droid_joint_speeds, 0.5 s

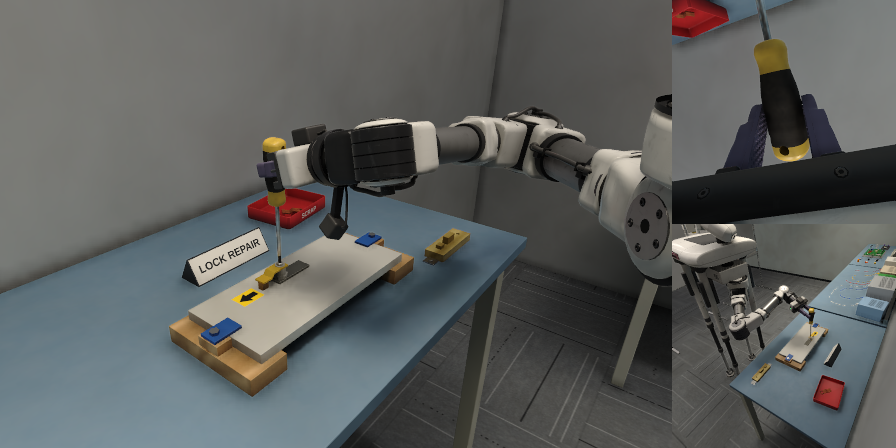R joints 42 85 -82 141 -159 102 84, 719 139 235, 95 -1 -32, 1 100 0, 33. Torso joints 593. Base. Camera 163 506 459, 68 -59 -43, -65 -76 1

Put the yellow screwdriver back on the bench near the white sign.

[0.07, 0.17, 0.04, 0.01, 0.17, -0.17, 0.04, 1.00, 0.001, 0.000, 0.000, 0.000]
